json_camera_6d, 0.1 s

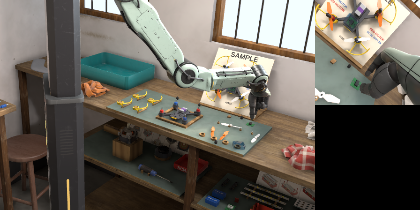R 440 39 1913, -4 90 42, 47 -36 81, 13, tips 20 34 149, 20 79 150, 8 52 89, -14 48 80. Base. Camera 838, 6 -92 -40
{"arm": {"position": [0.440, 0.039, 1.913], "rotation": [-0.882, -0.231, 0.412, 0.471, -0.358, 0.807], "gripper": 0.013, "thumb": [0.020, 0.034, 0.149], "index": [0.020, 0.079, 0.150], "middle": [0.008, 0.052, 0.089], "ring": [-0.014, 0.048, 0.080]}, "base": [0.000, 0.000, 0.000]}

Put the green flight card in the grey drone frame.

{"arm": {"position": [0.436, 0.046, 1.917], "rotation": [-0.877, -0.234, 0.419, 0.478, -0.356, 0.803], "gripper": 0.012, "thumb": [0.020, 0.034, 0.149], "index": [0.020, 0.079, 0.149], "middle": [0.008, 0.053, 0.089], "ring": [-0.014, 0.048, 0.080]}, "base": [0.000, 0.000, 0.000]}
